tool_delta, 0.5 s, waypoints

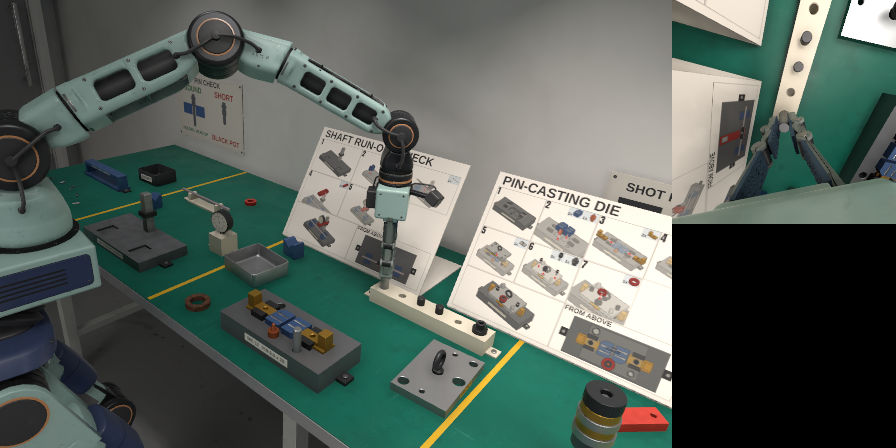R 129 517 931, 1 100 1, -20 1 -98, 17. Base. Camera 601, 2 42 91, 100 -5 0

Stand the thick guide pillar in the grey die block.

R454534447499500484492 B500500500
